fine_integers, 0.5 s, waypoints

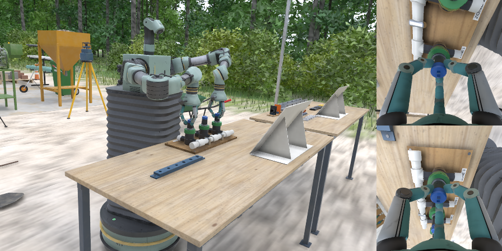R 376 -175 132, 0 0 -100, -74 67 0, 22, tips 0 -20 145, 16 9 145, -17 10 145. L 445 75 132, 0 0 -100, -90 -43 0, 23, tips 0 18 145, 17 -10 145, -18 -10 145. Base. Camera 922 -1572 484, -36 90 -24, 92 38 6
37588,-17484,13193,-12661,28696,4,2229,0,-1988,14512,1604,854,14492,-1667,988,14488,44534,7489,13218,-26519,16776,-47,2260,0,1790,14485,1693,-1045,14490,-1770,-954,14521,0,0,0

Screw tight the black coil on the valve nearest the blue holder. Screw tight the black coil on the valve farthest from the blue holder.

37675,-17404,12546,302,31443,-52,832,0,644,12937,-1847,-869,11799,1174,-1326,12100,44591,7525,12628,-17188,26295,-16,788,0,-720,13027,-1175,998,12259,1828,434,12004,0,4,3
